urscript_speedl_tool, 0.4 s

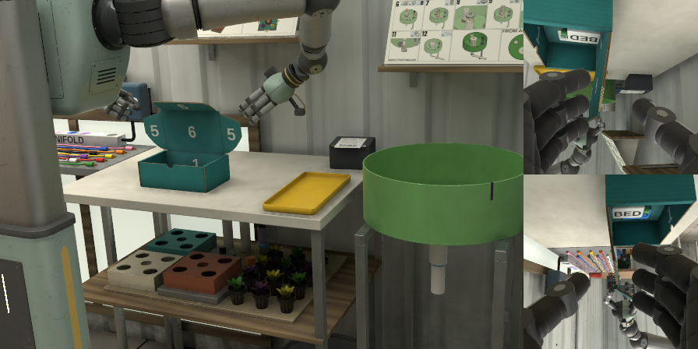R -43 347 1836, -69 62 37, -44 5 -90, 35, tips 0 -27 145, 23 26 147, 0 26 147, -23 25 146. L -410 349 2004, 76 61 -20, 29 -5 95, 35, tips 0 27 145, 23 -25 146, 0 -26 147, -23 -26 146. Base. Camera 1371, -2 28 96, 100 6 0

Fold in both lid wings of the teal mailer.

speedl(in_tool([-0.002, 0.004, 0.022, 0.01, -0.01, -0.02]), a=5) # right
rq_move(211) # right
set_thumb([0.000, 0.019, 0.000]) # right
set_index([0.000, -0.019, -0.001]) # right
set_middle([0.000, -0.019, -0.001]) # right
set_ring([0.000, -0.017, 0.000]) # right
speedl(in_tool([0.000, -0.004, 0.021, -0.02, 0.00, 0.03]), a=5) # left
rq_move(207) # left
set_thumb([0.000, -0.018, 0.000]) # left
set_index([0.000, 0.016, 0.000]) # left
set_middle([0.000, 0.017, 0.000]) # left
set_ring([0.000, 0.017, 0.000]) # left
set_base([0.000, 0.000, 0.000])
